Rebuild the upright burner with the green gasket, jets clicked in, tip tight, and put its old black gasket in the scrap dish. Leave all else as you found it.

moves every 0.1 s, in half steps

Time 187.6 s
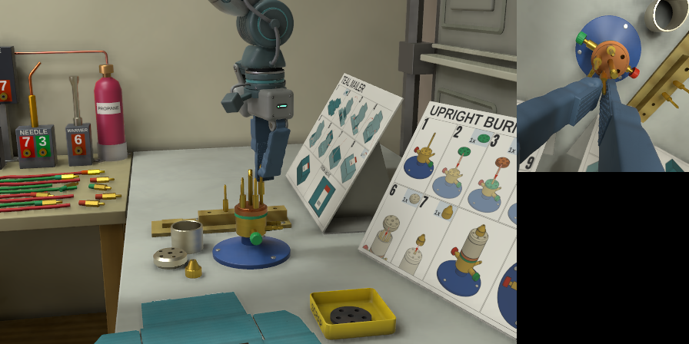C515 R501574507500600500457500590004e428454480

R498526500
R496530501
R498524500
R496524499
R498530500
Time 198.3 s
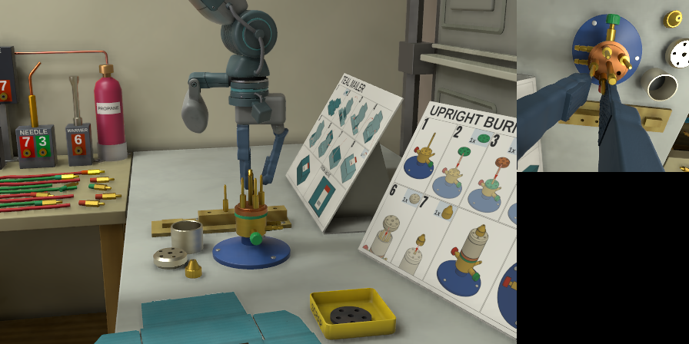C515 R494578511500600500400500500016e426453483

R498496500
hold
hold
hold
R496482501
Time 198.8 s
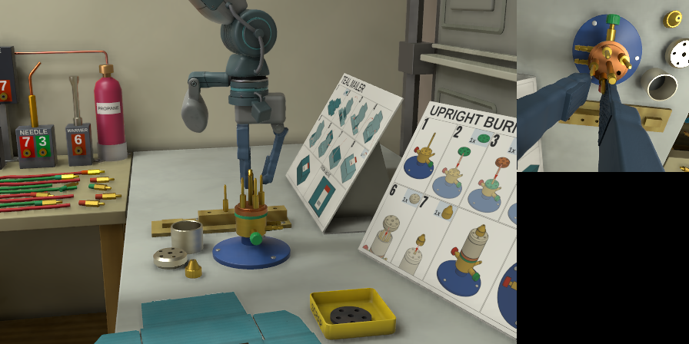C515 R494578511500600499400500500016e426453483

R494468501
R494458501
R493464506500496500500
R485482524500486500500
R475504544500476500500
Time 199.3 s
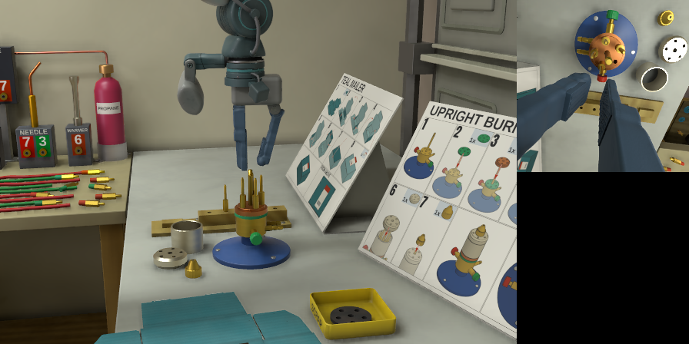C515 R492571514500600500400500494016e422449483

R466520560500468500500
R462526569500464500500
R460526572500462500500
R460524572500462500500
R463526565500464500500
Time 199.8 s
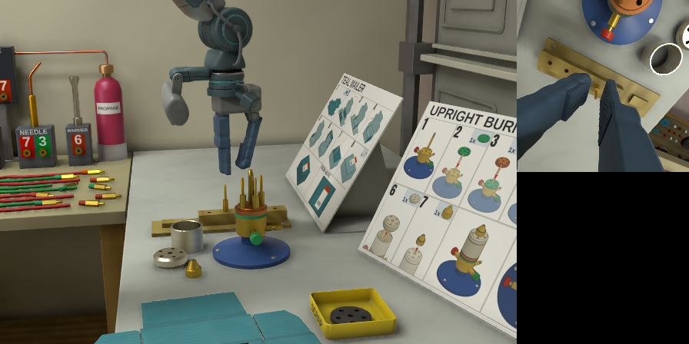C515 R483578533500600499408500461016e420453494

R467526558500468500500
R478526539500476502500
R488522521502484502500
R495512505
hold
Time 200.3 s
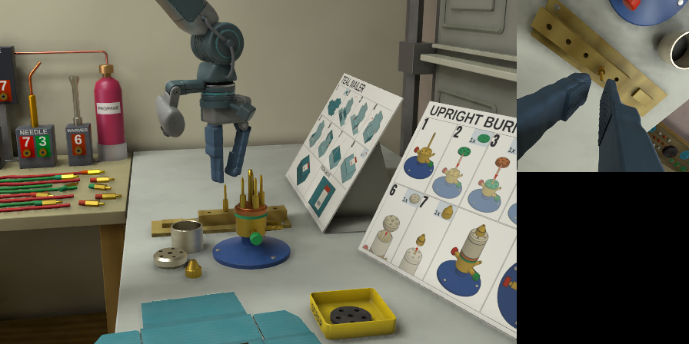C515 R479584540500600499415499447016e419457500

R498498498
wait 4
R500498498
hold
hold
hold
R498512498
R498526498
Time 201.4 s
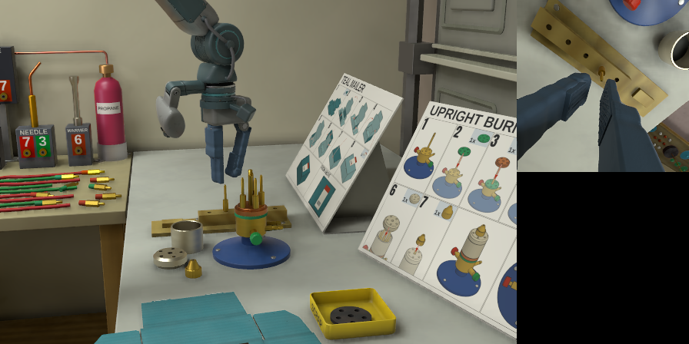C515 R479585540500600500415500447016e420457500

R498534498
R498530500500500498500
R498524500
R500514500
R502504500
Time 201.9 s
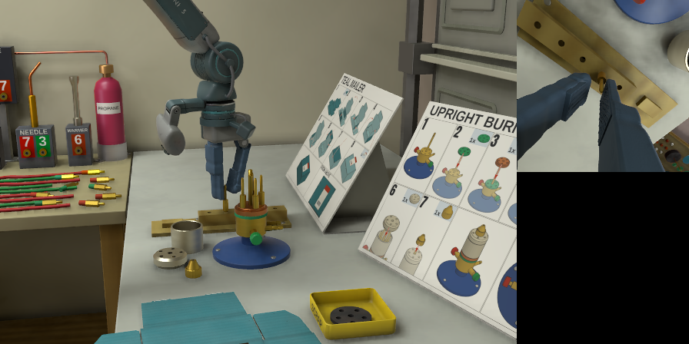C515 R479593541500600499415500447016e422462502

hold
hold
R498498498500500500484
hold
hold
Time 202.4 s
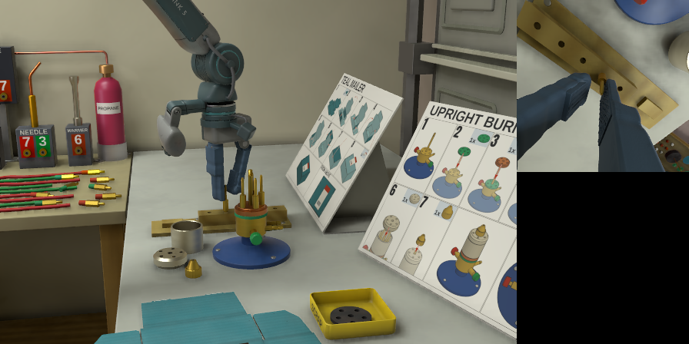C515 R479593540500600499415500447016e422462502

hold
hold
hold
hold
hold
R498474498
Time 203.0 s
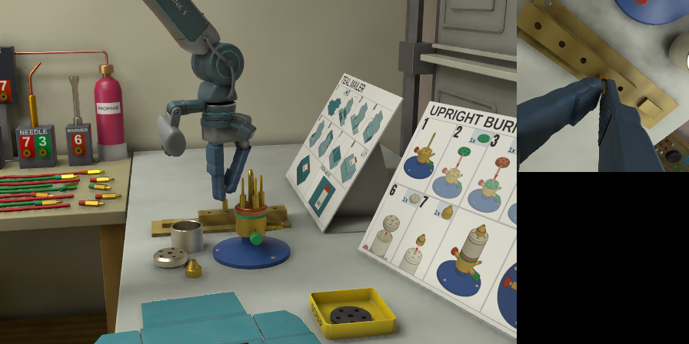C515 R479593541500600499415500447003e422462502

R498446498500498500500
R499416494500492500500
R501402485500486500500
R507406468500478500500
R511424447500470502500
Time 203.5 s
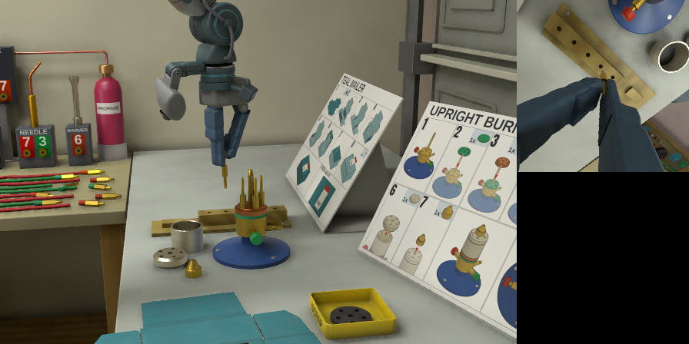C515 R480573537501600500421500439003e416450496

R517452425498466502500
R520472412498464500500
R520488412500466500500
R518496421500472500500
R512500440498480500500
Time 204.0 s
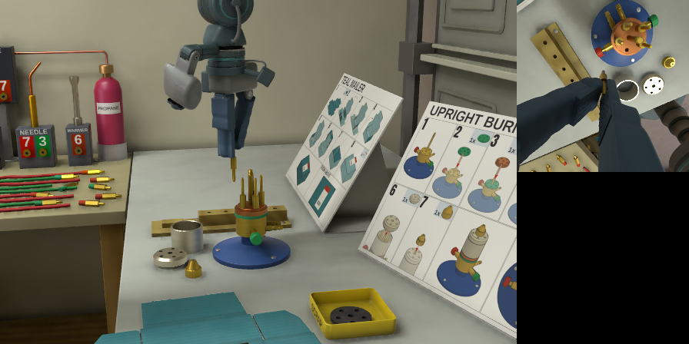C515 R485567517500600500443500418003e417444484

R506500462498486498500
R500500482498492498500
hold
R498498500
hold
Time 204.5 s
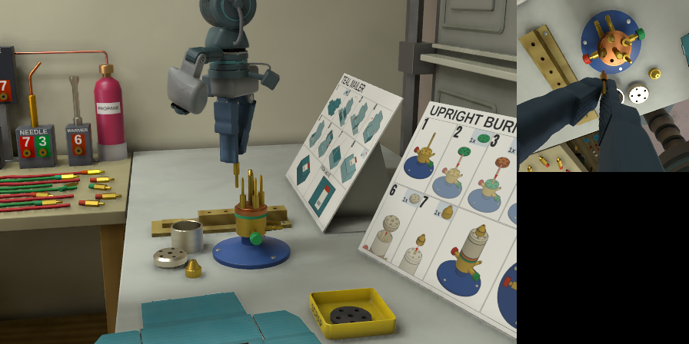C515 R486567511500600499448499414003e417443482

hold
hold
R503498487502488500500
R507500474502476500500
R507510474502478500500
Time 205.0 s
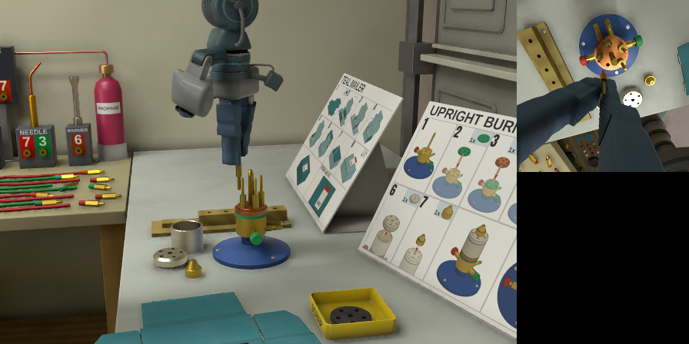C515 R487568508500600500458500409003e418443480

R504518481500486498500
R500522492500492498500
R500520498
R498518500
R498514498
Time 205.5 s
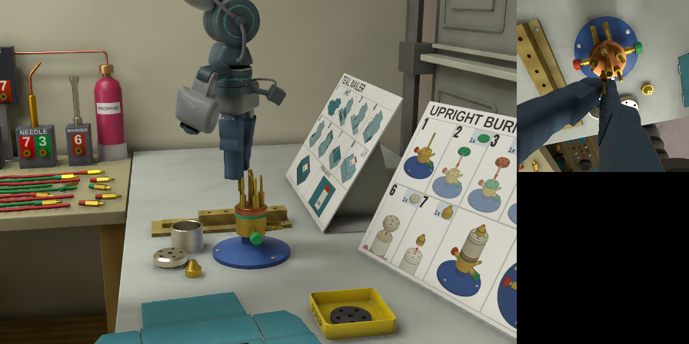C515 R488574507501600500462500407003e421446480

hold
R498500500
hold
hold
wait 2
R498512498
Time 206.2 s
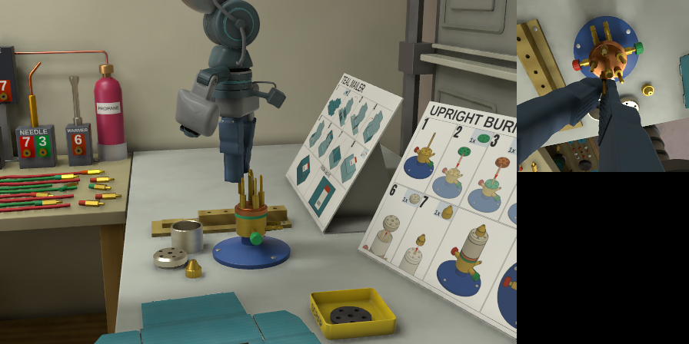C515 R488574507501600500462501407003e421446480

R498526498
R498530498
R498524500
R498524498
R498530498
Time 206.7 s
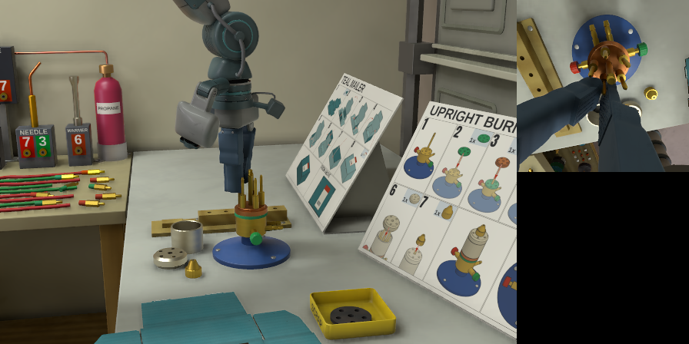C515 R488579507501600500462501407003e423449481

R498532498500500502500
hold
hold
R498518498
R498506498
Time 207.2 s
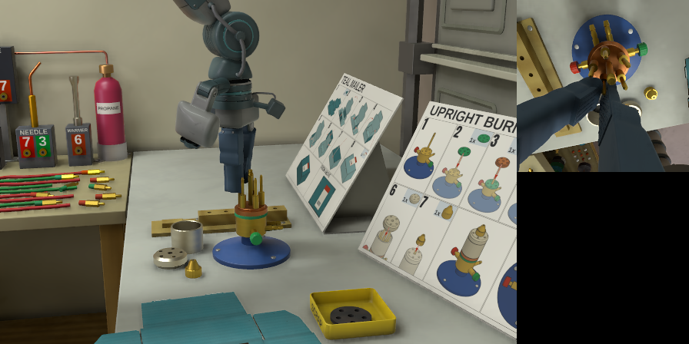C515 R488579507501600500462500407003e423449481

R498498498
R498494498
hold
hold
R498494498500500500510
hold
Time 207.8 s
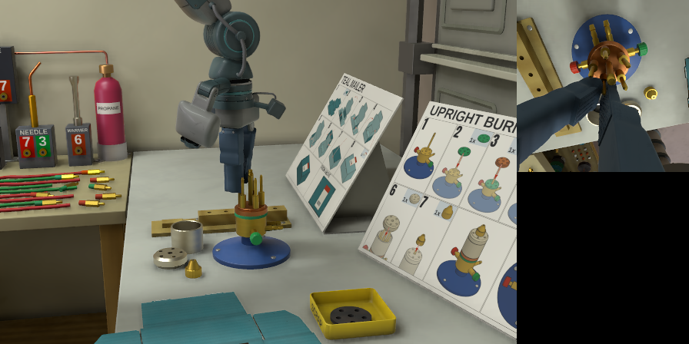C515 R488579507501600500463500407003e423449481

hold
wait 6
R496498501
hold
hold
hold
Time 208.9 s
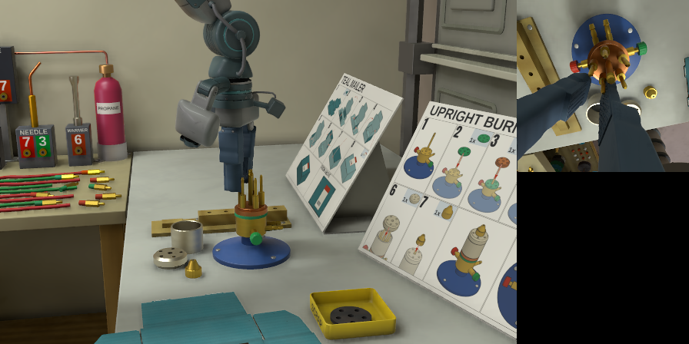C515 R488578507500600500463500407016e423448481

R498482498
R495466497
R493458497500502500500
R489464498500506500540
R478488501500518500540
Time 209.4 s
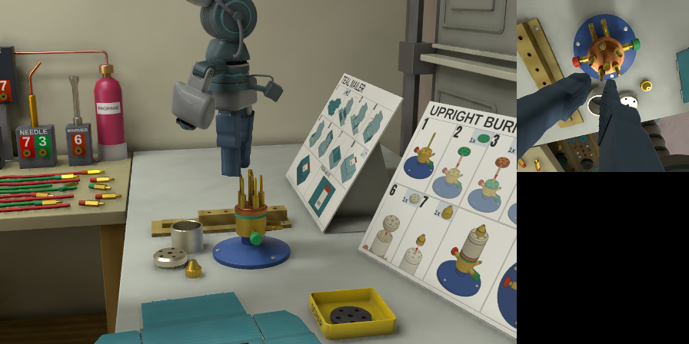C515 R486571506501600500459500409016e419444479

R464512504500530500540
R456526503500536500540
R456528503500538500527
R453528502500540500500
R454530504500538500500
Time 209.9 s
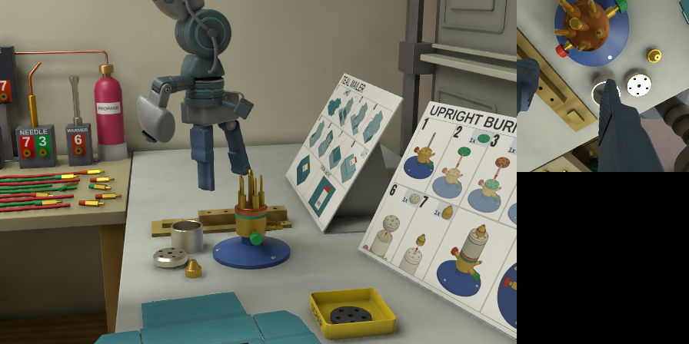C515 R475578507501600500431500428070e417443481

R454530504500538502500
R456528503500538502500
R455528501500538500500
R453528502500538500500
R454532504500538500500
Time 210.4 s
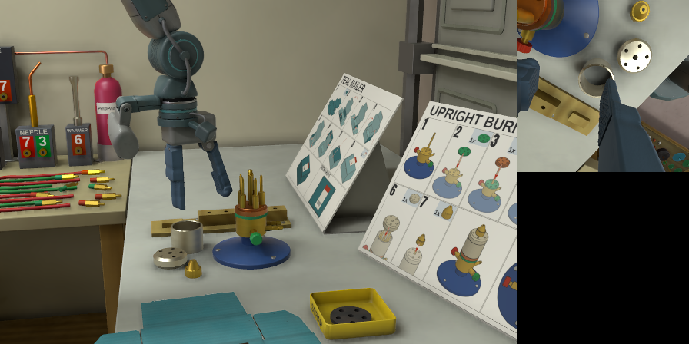C515 R464587508500600500410500456070e416443484

R458532503500536500500
R470532502500528500500
R482526500500520502500
R492514500
hold
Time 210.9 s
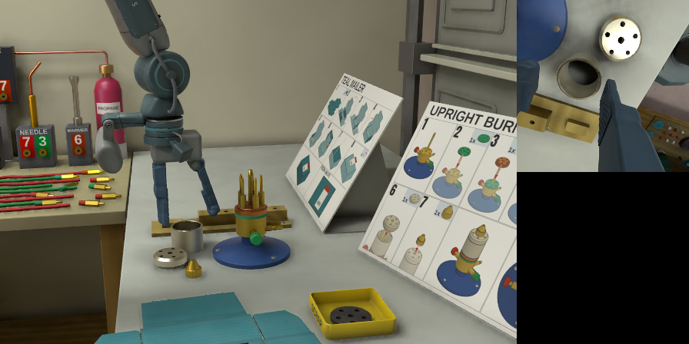C515 R458594509499600499403499474070e417446487

R498498498500500500500
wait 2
R498516500
R500534500
R502536502
R504524501
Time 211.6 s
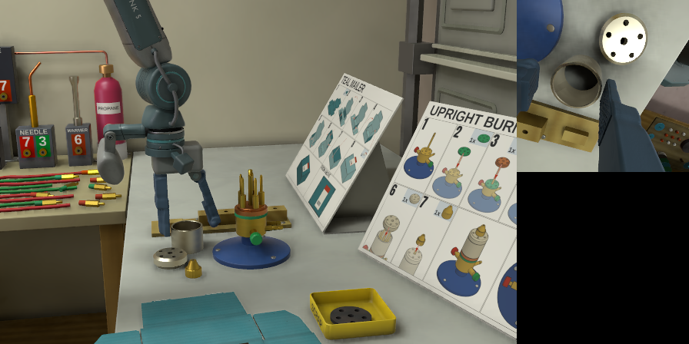C515 R459599509499600499403499474070e420450489

R500510500
hold
R498498498
R498498498500500498460
R500498498500500498460
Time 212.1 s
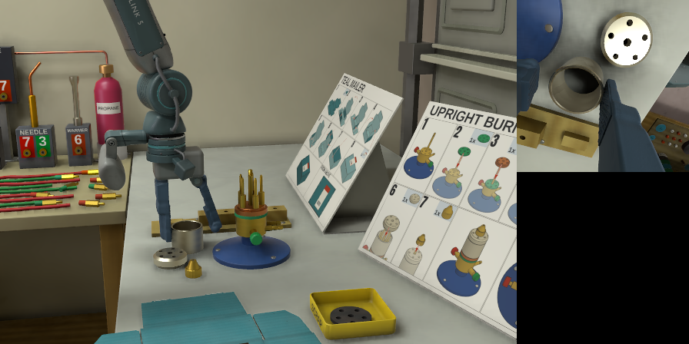C515 R459601509500600499403499474070e421451489

R498498500500500500460
R498498500500500500460
R498498500500500500490
R498498498500500500490
R500498498500500500490
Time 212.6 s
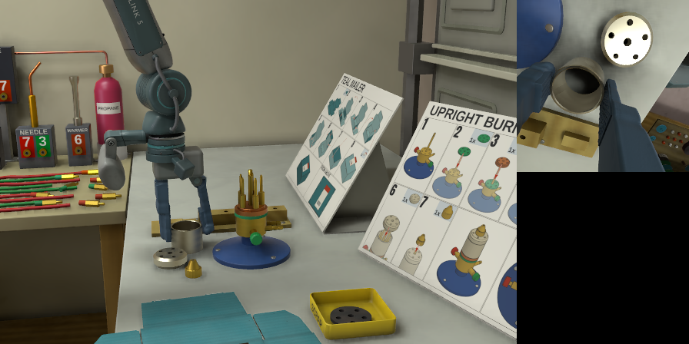C515 R459601509500600499403500474055e421451489

hold
hold
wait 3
R498472500
R498444500
R502412500
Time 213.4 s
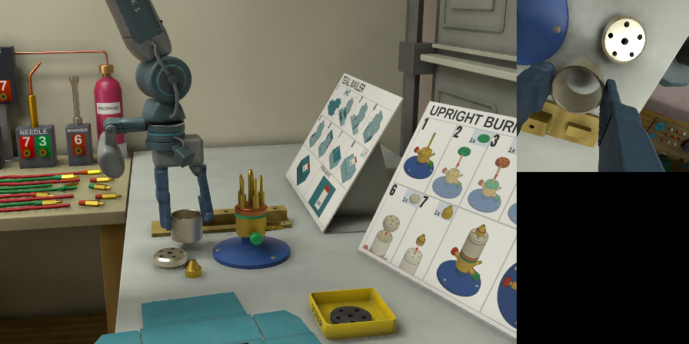C515 R459594509500600499403500474055e418447488

R507396496
R525390493
R543396491
R563408487
R576420484
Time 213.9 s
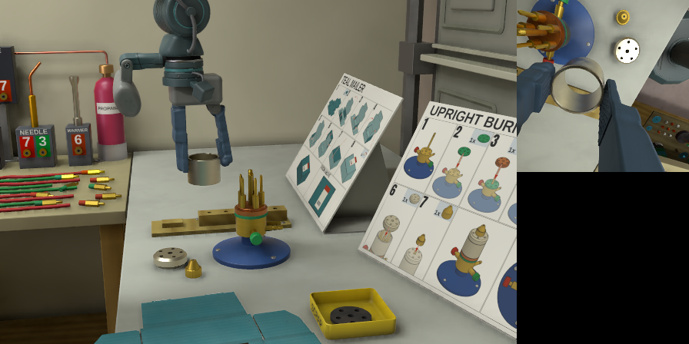C515 R470568506500600499403499474055e409435480

R580436483
R576448482
R560470485
R543488491
R523510495
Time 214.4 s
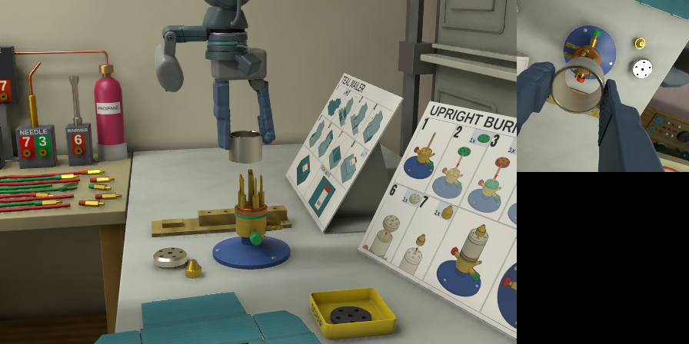C515 R486559503499600499403499474055e414438476

R510520498
R502514500
hold
hold
hold
